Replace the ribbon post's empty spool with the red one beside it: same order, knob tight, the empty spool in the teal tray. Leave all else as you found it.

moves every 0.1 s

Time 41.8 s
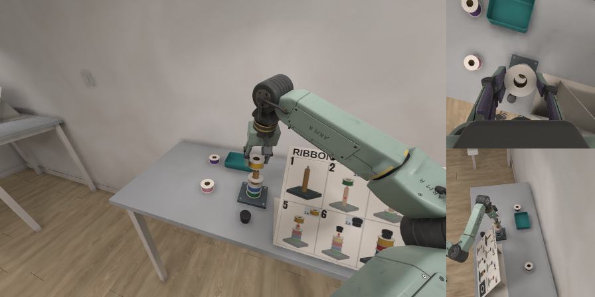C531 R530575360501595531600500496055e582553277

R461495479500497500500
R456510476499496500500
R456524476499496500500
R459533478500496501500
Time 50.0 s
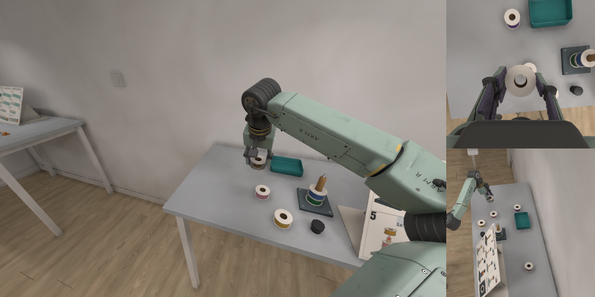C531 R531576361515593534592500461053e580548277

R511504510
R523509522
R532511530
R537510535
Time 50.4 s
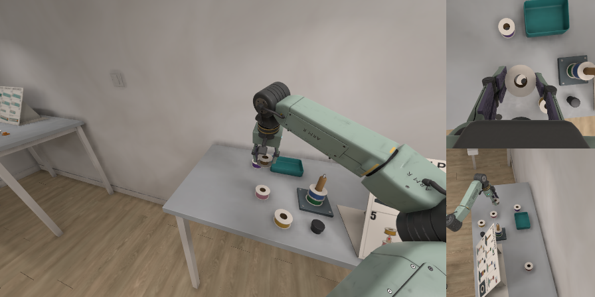C531 R542580371514593534592500461053e581551279

R540509538501501500500
R541509538
R540509538501501499500
R540510538
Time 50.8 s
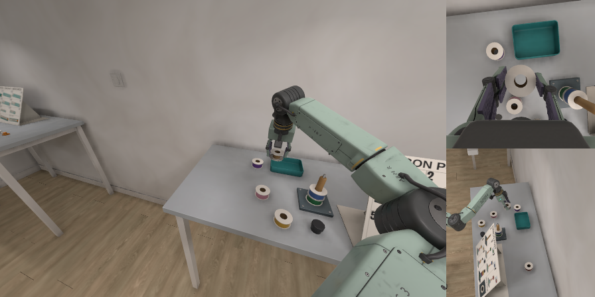C531 R559584388515593533591500460053e579555285

R540512537
R539515536501501499500
R537522535
R532528531
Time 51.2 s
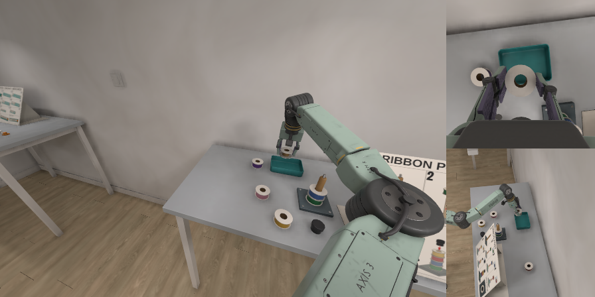C531 R575592403515593533591500459053e575560295

R521531521
R512531512
R505519505
hold
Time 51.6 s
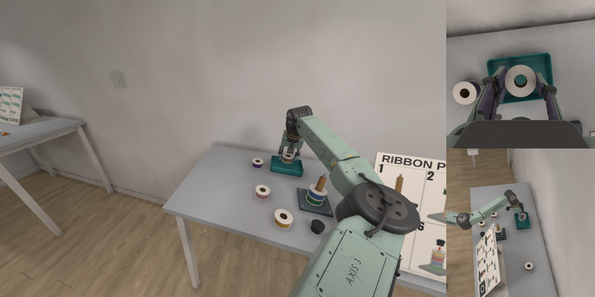C531 R580603407516593534591500459053e574566299

hold
hold
R500510501500501500500
R501520502
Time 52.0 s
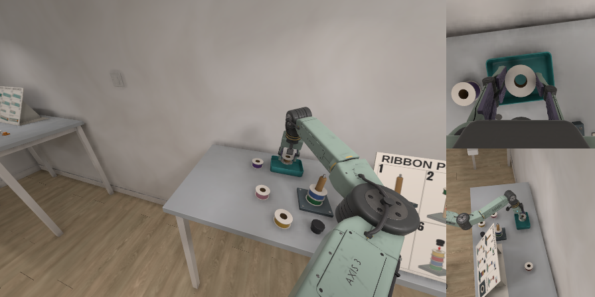C531 R580605408516593534591500458053e574567299

R501524501
R501520500
R500514500
R500510500
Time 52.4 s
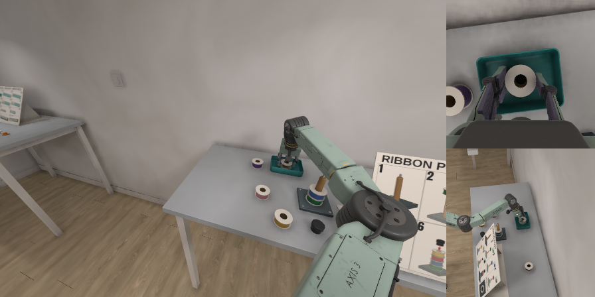C531 R580613408516593534591500458053e575571298

R500506500
hold
hold
R500499500500500501515
R500497500
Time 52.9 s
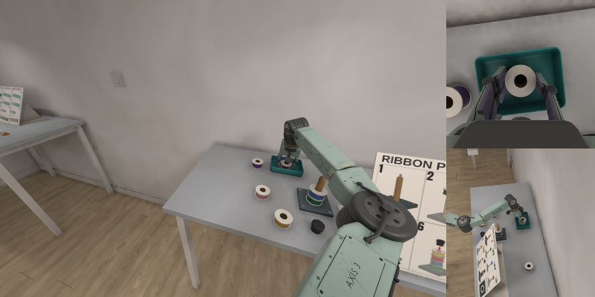C531 R580614408516593534591500458053e576572298

R500492500
R499486500
R499476500
R499466499
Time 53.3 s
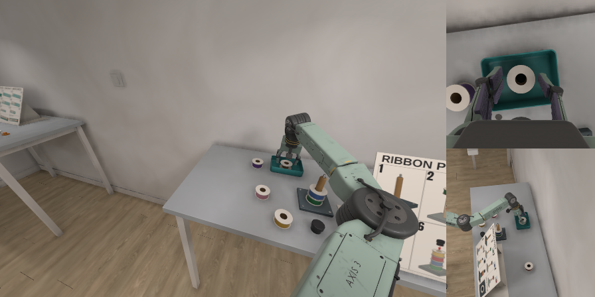C531 R580607408515593534591500458068e575568298

R496458495
R492453489500499500500
R487454484500498499500e500480491
R483455480500498500500
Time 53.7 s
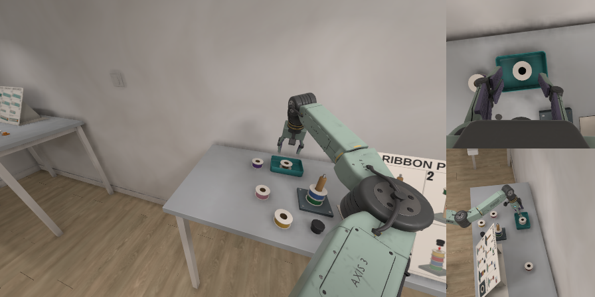C531 R577588403515593534591500459068e573559296

R481458477500498500500
R479460474
R478463472499499500500
R477464471499498500500
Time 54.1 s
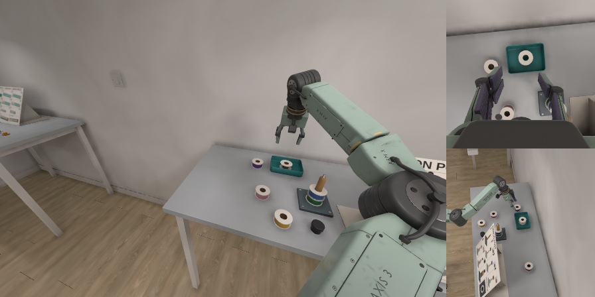C531 R568571392515593535592500461068e575550290

R475466470
R475470469500498501500
R478483473
R483494478
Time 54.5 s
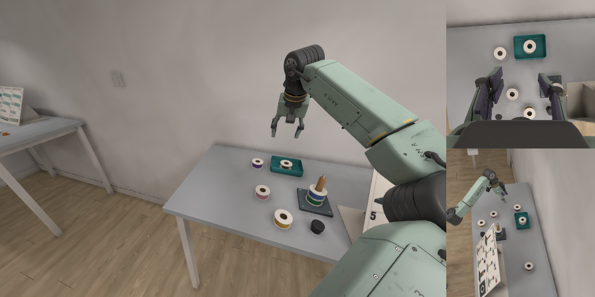C531 R558558380514592536593500464068e576544282

R490500488
R497501496
hold
hold
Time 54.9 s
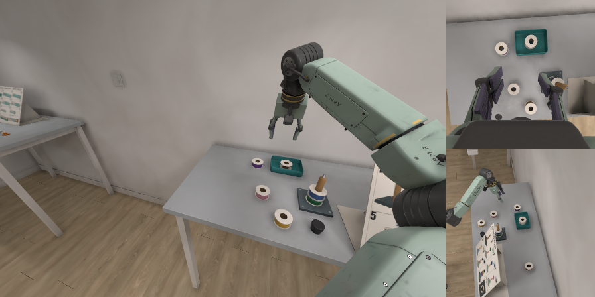C531 R555558376513593535593500464068e576544280

hold
B500499500
B500497501
B499495501
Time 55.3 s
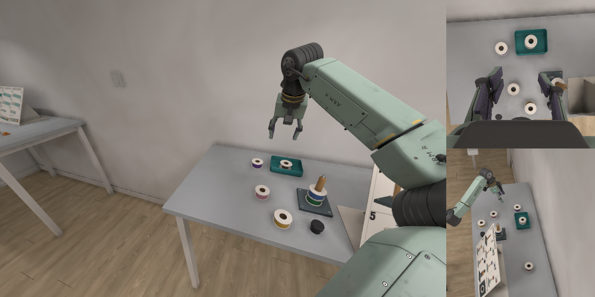C531 R555558376513593535593500464068e576544280

B499493501
B499491502
B499489503
B499487503
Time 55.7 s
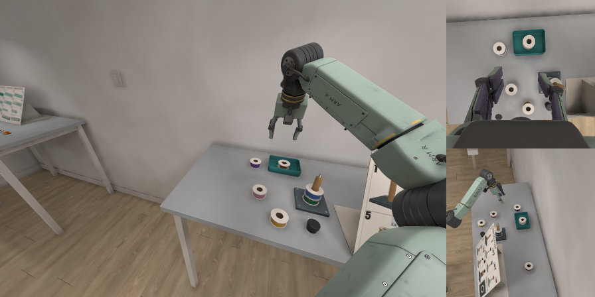C531 R555558376513593535593500464068e576544280

B498485503
B498483504
B498481504
B498480504
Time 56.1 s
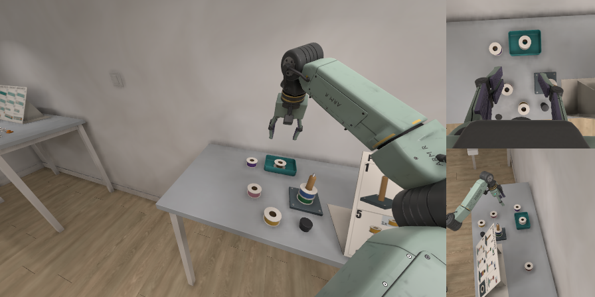C531 R555558376513593535593500464068e576544280

B497478505
B497476506
B497474506
B497472506
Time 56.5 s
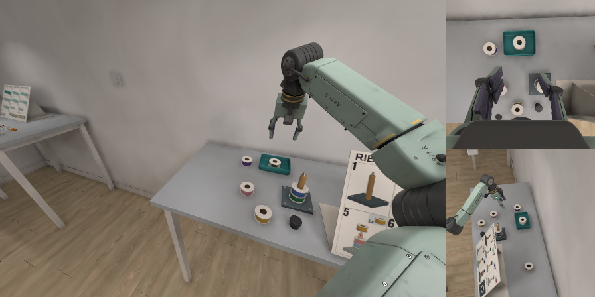C531 R555558376513593535593500464068e575544280

B497471506
B497469507
B497468507
B496467507
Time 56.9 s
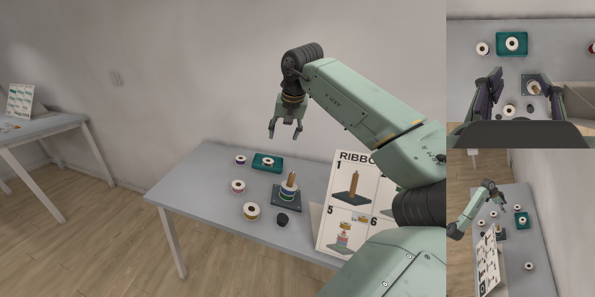C531 R555558376513593535593500464068e575544280

B496465508
B496463508
B496462508
B496462508
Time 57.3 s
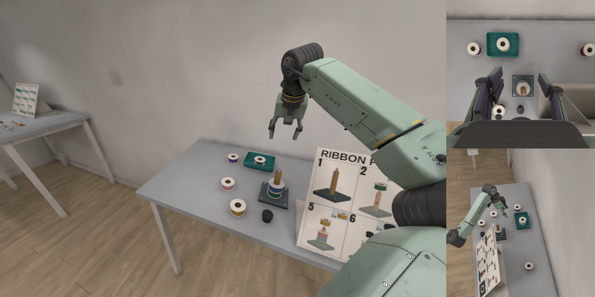C531 R555559376513593535593500464068e575544280

B496460509
B495459510
B495458510
B495458509
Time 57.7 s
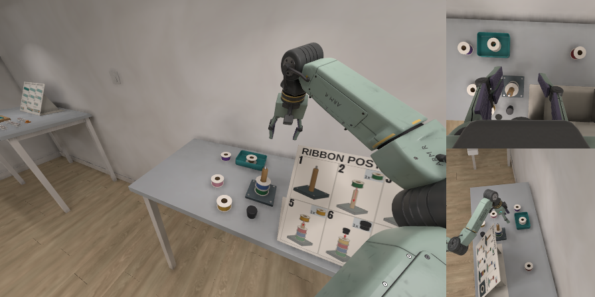C531 R555558376513593535593500464068e575544281

B496457509
B496456509
B495456510
B495454510
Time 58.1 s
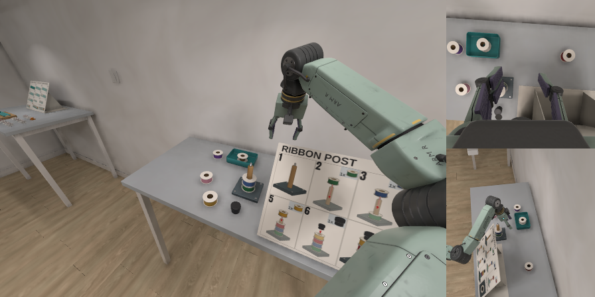C531 R555558376513593535593500464068e574544280

B495454510
B495454510
B495454511
B495455510
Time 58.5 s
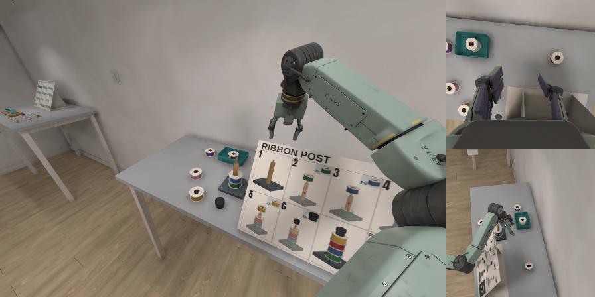C531 R555558376513593535593500464068e574544281

B495453510
B495454510
B495453511
B495454510
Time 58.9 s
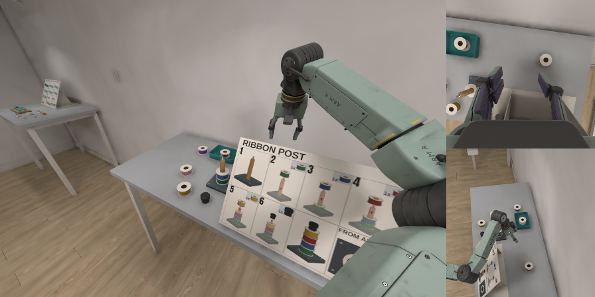C531 R555558376513593535593500464068e574544281

B495454510
B495454510
B495455510
B495455510
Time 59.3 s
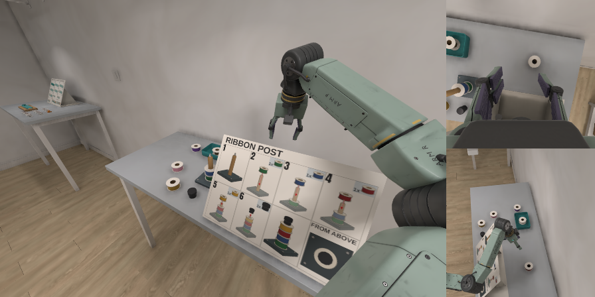C531 R555558376513593535593500464068e576544280

B496455510
B496457509
B495458510
B495459510
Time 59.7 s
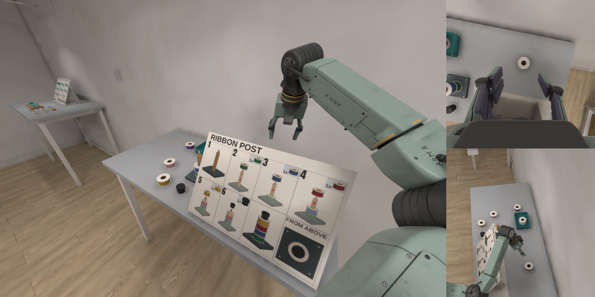C531 R555558376513593535593500464068e575544280

B496459509
B496459508
B496461508
B496462509
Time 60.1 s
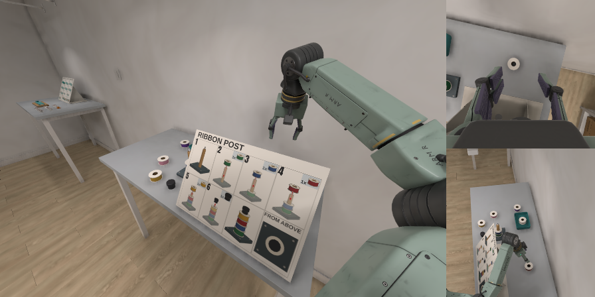C531 R555558376513593535593500464068e575544280

B496464509
B496466508
B496466507
B496468507
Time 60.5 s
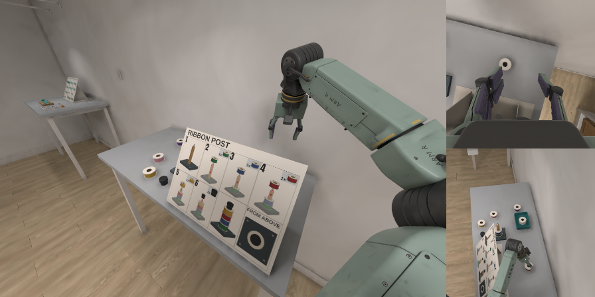C531 R555558376513593535593500464068e575544280

B497469507
B497470507
B497472506
B497474505
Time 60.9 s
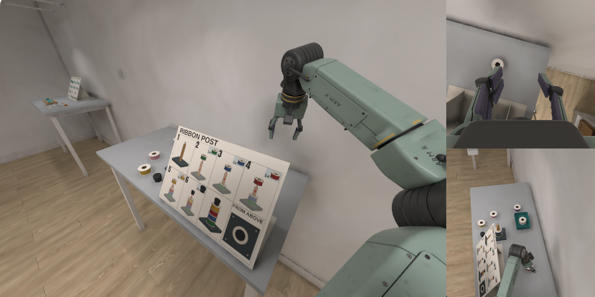C531 R555558376513593535593500464068e575544280

B497476505
B497478505
B498479505
B498481504
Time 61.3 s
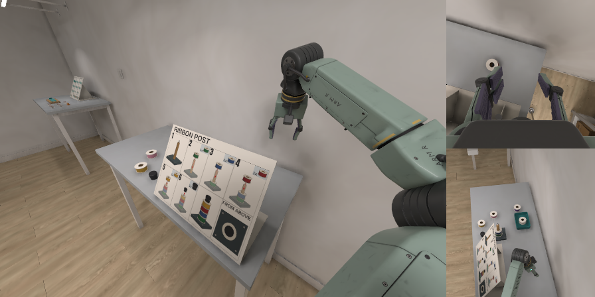C531 R555558376513593535593500464068e575544280

B498483504
B498485503
B499487503
B499489502
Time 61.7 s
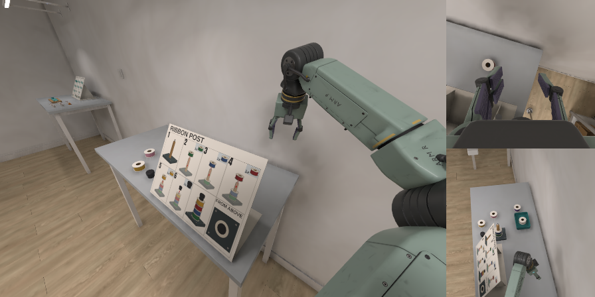C531 R555558376513593535593501464068e576544280

B499491502
B499492502
B499494501
hold
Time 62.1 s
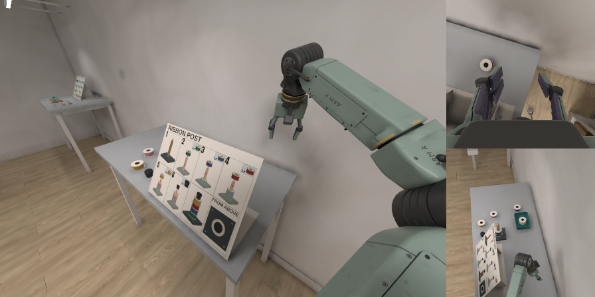C531 R555558376513593535593500464068e576544280

hold
hold
hold
hold
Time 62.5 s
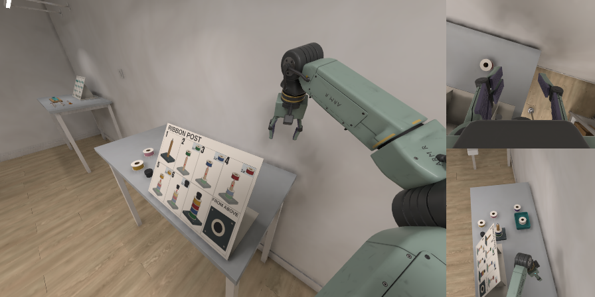C531 R555558376513593535593500464068e576544280

R490511507500499500506
R480522515499497500500
R471530522499495500500
R466532525499494500500
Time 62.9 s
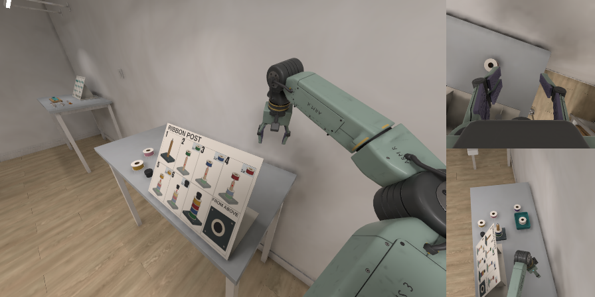C531 R546568383511593535595500469074e575546285

R463534526498493500500
R463534527498492500500
R464536526499492501500
R466538525499492501500
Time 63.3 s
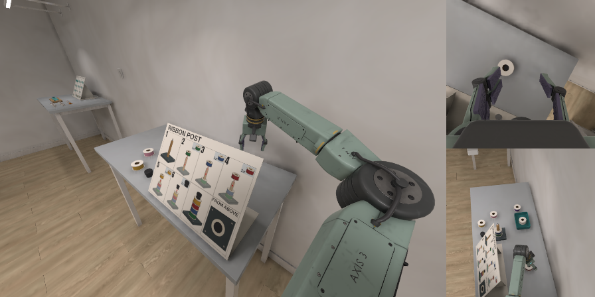C531 R530584394507594533598500480074e569552298

R471541522499492501500
R476544518500493501500
R484542512500494500500
R491535506500496500500
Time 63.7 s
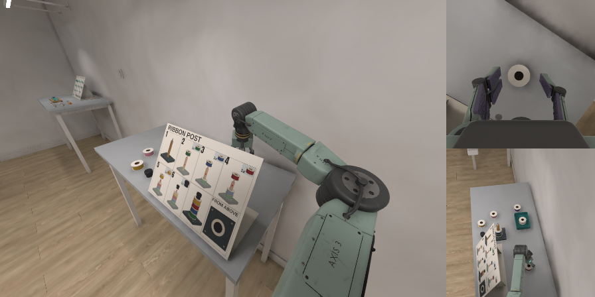C531 R521602401504595532599499489074e566561306

R497520501
R499506500
hold
hold
R501510500
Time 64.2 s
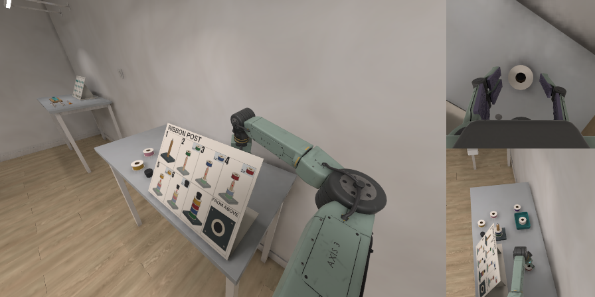C531 R520605401503594533599500490074e566564307

R501520500
R500525500
R500521499
R500512499
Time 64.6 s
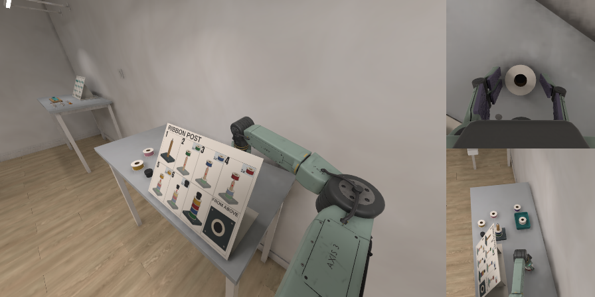C531 R520614401503594533599500490074e568568306

hold
hold
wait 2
R500500500500500500475
hold
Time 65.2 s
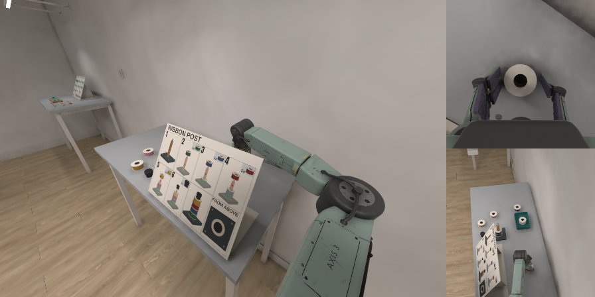C531 R520615401503594533599500490074e568568306

hold
hold
hold
hold
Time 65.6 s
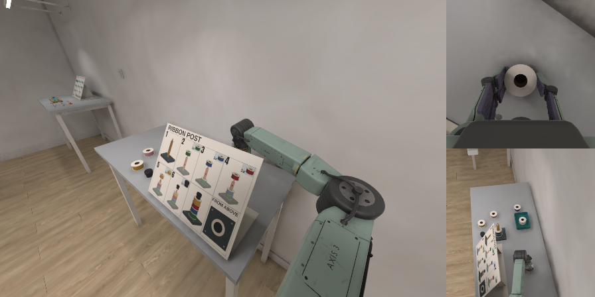C531 R520615401503594533599500490055e568568306

hold
R500500500499500500493
R500498500500500500504
R500488500
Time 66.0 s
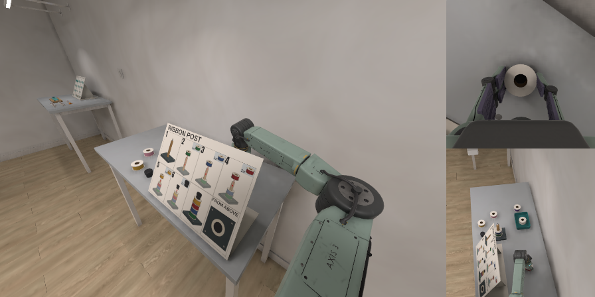C531 R520615401503595532599500490054e568568306

R501476499
R504464495500501500500
R507456491500503500500
R511451487500504500500e502479489
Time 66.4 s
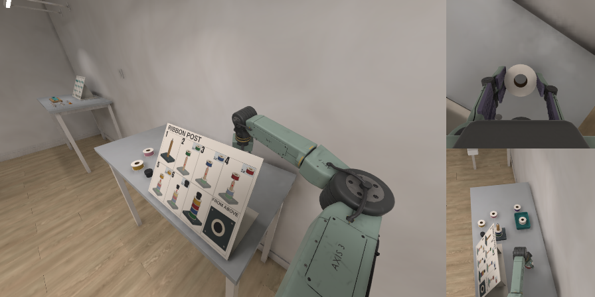C531 R522600399504594533599500488054e567561304

R512453483500504500500e503480488
R515454481501504500500
R516454479501504499500
R517457477500504499500
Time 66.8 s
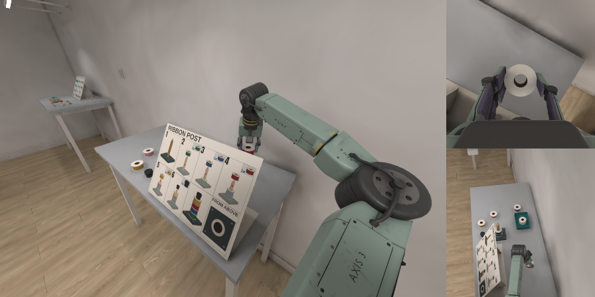C531 R527583392506594534599500483054e569552298

R517457476500505500500
R518459475500505500500
R519462474501504500500
R517473476
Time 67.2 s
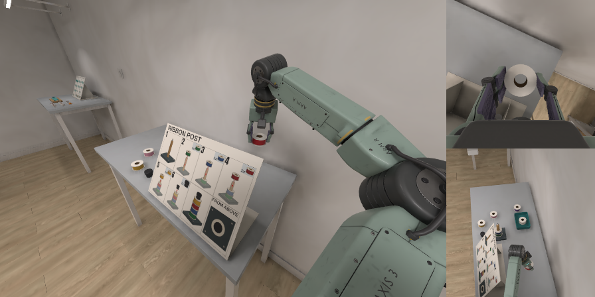C531 R536562380508593535597500476054e572544288

R515484480500502500500
R508494490
R503499497
hold
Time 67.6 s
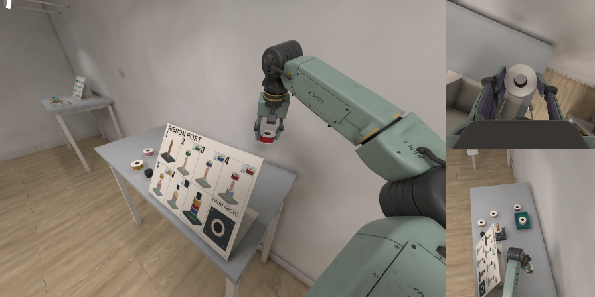C531 R540558375509593534597501474054e574542283

hold
hold
B500501500
B500504499
B501507498
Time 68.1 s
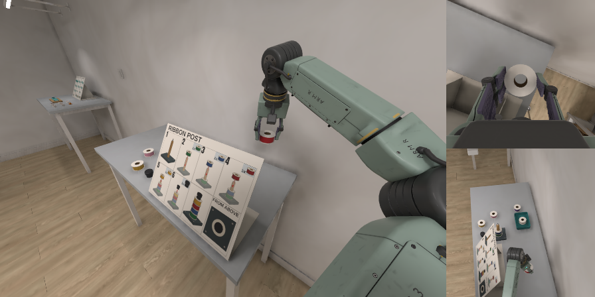C531 R540558375509593534597500474054e574542284

B501509497
B501511497
B501514496
B502517495
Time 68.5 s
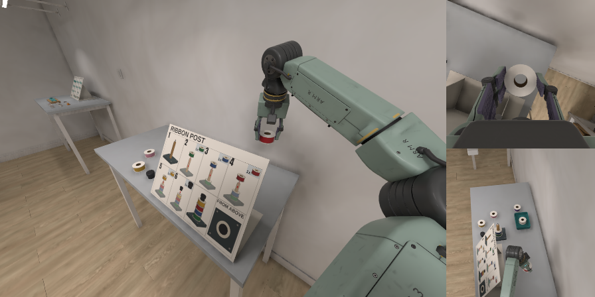C531 R540558375509593534597500474054e574542284

B503519494
B503521494
B502523493
B502526492
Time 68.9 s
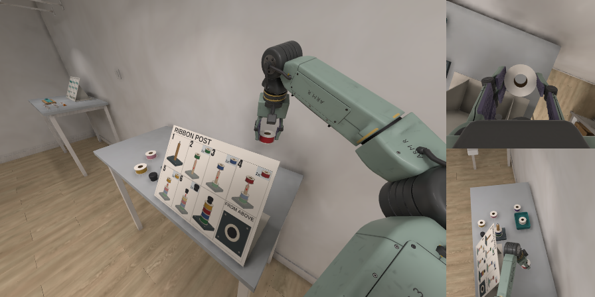C531 R540558375509593534597500474054e575542283

B503528492
B504530491
B504532490
B504533490
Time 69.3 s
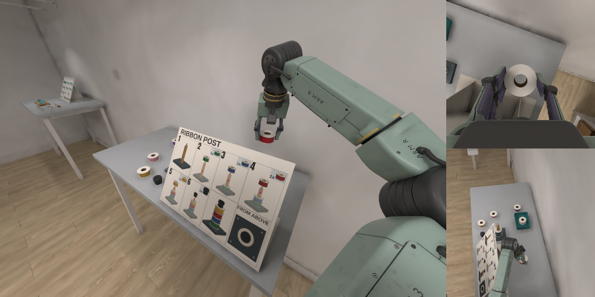C531 R540558375509593534597500474054e575542283

B504535490
B504537489
B504538489
B504540488
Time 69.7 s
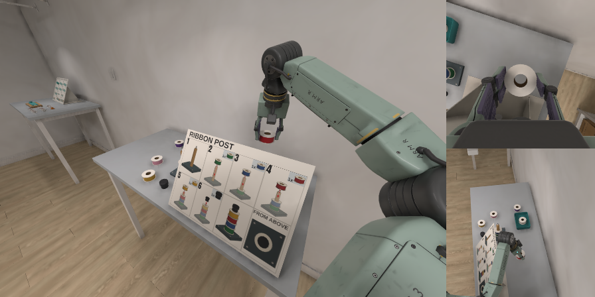C531 R540558375509593534597500474054e575542283

B505541488
B505542488
B505544487
B505545486
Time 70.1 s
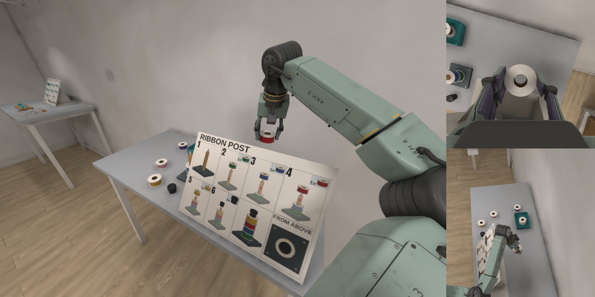C531 R540558375509593534597500474054e576542283

B505544487
B505545487
B506546486
B506545486
